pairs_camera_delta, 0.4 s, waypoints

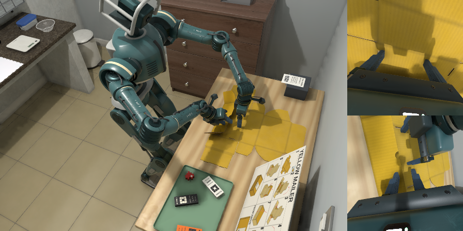R 266 32 1399, 71 33 62, 69 -18 -70, 32. L 360 10 1466, 11 64 76, -39 73 -56, 105. Base. Camera 1153, -8 -66 -75

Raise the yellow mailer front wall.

R: position x=-5 y=-3 z=-12 rotation rx=-1.0 ry=-0.3 rz=+1.5 grip=+9 | L: position x=-3 y=+7 z=+15 rotation rx=+2.1 ry=+0.3 rz=+0.7 grip=+1 | base forward=+0 left=+0 turn_left=+0.0
